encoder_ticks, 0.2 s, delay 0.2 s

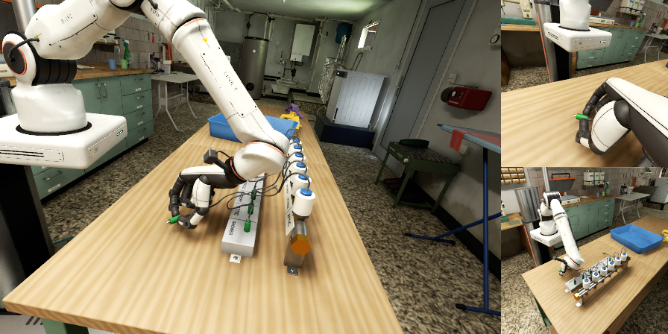R joints 24 55 83 -146 -106 74, 440 -216 25, -37 -26 -89, -57 82 0, 0, tips 24 51 154, 26 82 156, 9 64 90, -14 61 81, -31 59 73. Torso joints 501. Base. Camera 538 -714 421, 12 90 -42, 99 -7 12
2317,2669,2989,382,847,2889,0,24,51,154,26,82,156,9,64,90,-14,61,81,-31,59,73,501,0,0,2048

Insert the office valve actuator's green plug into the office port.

2409,2588,3053,549,882,2748,0,26,61,150,28,73,152,9,64,90,-14,61,80,-31,59,72,501,0,0,2048
